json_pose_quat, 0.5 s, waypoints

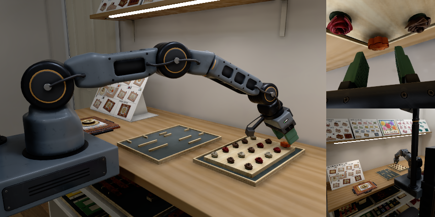R 727 -310 862, 50 -28 -82, 48 87 0, 46. Base. Camera -180 -663 1165, 66 71 -22, 73 -68 -1
{"arm": {"position": [0.727, -0.310, 0.862], "rotation": [0.288, 0.239, 0.924, -0.075], "gripper": 0.046}, "base": [0.000, 0.000, 0.000]}

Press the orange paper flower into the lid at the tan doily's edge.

{"arm": {"position": [0.731, -0.312, 0.848], "rotation": [0.291, 0.250, 0.920, -0.081], "gripper": 0.028}}
